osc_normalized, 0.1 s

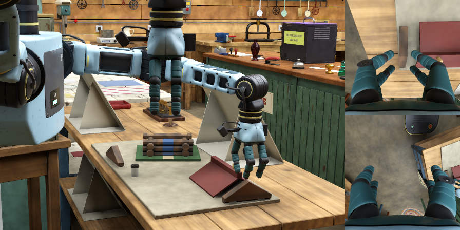R 376 -258 348, 0 0 -100, 0 100 0, 112, tips 19 -66 131, 19 66 131, -19 66 131, -19 -66 131. L 593 121 97, 0 0 -100, -32 95 0, 33, tips 19 24 131, 19 -24 131, -19 -25 131, -19 25 131. Base. Camera 384 -1210 516, 1 98 -20, 100 0 1

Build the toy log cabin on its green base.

[0.000, 0.000, 0.000, 0.000, 0.000, 0.000, -1.00, 0.000, 0.000, 0.000, 0.000, 0.000, 0.000, 0.000, 0.000, 0.000, 0.000, 0.000, 0.000, 0.001, 0.001, -0.050, 0.000, 0.000, 0.000, 0.42, 0.000, 0.000, 0.000, 0.000, 0.000, 0.000, 0.000, 0.000, 0.000, 0.000, 0.000, 0.000, 0.000, 0.000, 0.000]
